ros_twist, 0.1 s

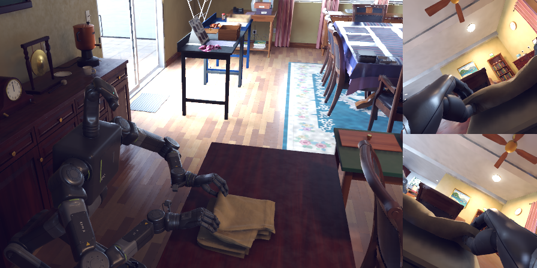R 581 -101 72, 80 21 -57, 58 1 82, 0, tips 21 44 123, 19 61 127, 4 56 125, -12 50 122, -28 52 109. L 580 102 72, 80 -21 -57, -58 0 -81, 4, tips 18 -40 124, 23 -59 126, 4 -59 126, -14 -54 123, -27 -53 109. Base. Camera 777 -1245 1026, -19 88 -44, 98 21 0

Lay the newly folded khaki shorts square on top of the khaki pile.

right_twist: {linear: {x: -0.008, y: 0.000, z: -0.001}, angular: {x: 0.00, y: -0.04, z: 0.00}}
right_gripper: {position: 0.000}
right_thumb: {thumb_x: 0.000, thumb_y: 0.000, thumb_z: 0.000}
right_index: {index_x: 0.000, index_y: 0.000, index_z: 0.000}
right_middle: {middle_x: 0.000, middle_y: 0.000, middle_z: 0.000}
right_ring: {ring_x: 0.000, ring_y: 0.000, ring_z: 0.000}
right_little: {little_x: 0.000, little_y: 0.000, little_z: 0.000}
left_twist: {linear: {x: -0.010, y: 0.001, z: -0.003}, angular: {x: 0.02, y: -0.06, z: 0.00}}
left_gripper: {position: 0.000}
left_thumb: {thumb_x: 0.000, thumb_y: 0.000, thumb_z: 0.000}
left_index: {index_x: 0.000, index_y: 0.000, index_z: 0.000}
left_middle: {middle_x: 0.000, middle_y: 0.000, middle_z: 0.000}
left_ring: {ring_x: 0.000, ring_y: 0.000, ring_z: 0.000}
left_little: {little_x: 0.000, little_y: 0.000, little_z: 0.000}
cmd_vel: {linear: {x: 0.000, y: 0.000}, angular: {z: 0.00}}
